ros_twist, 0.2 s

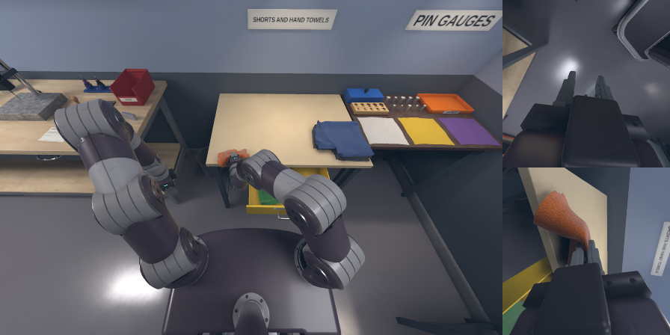R 558 95 892, 91 19 -37, 36 7 93, 10. L 366 365 897, 1 0 -100, -87 -50 -1, 40. Base. Head 0 56. Camera 14 2 1594, 56 0 -83, 0 -100 0

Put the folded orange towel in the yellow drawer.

right_twist: {linear: {x: 0.013, y: -0.002, z: 0.102}, angular: {x: -0.05, y: 0.15, z: 0.15}}
right_gripper: {position: 0.005}
left_twist: {linear: {x: 0.000, y: 0.000, z: 0.000}, angular: {x: 0.00, y: 0.00, z: 0.00}}
left_gripper: {position: 0.040}
cmd_vel: {linear: {x: 0.000, y: 0.000}, angular: {z: 0.00}}
head: {pan: 0.00, tilt: 0.00}
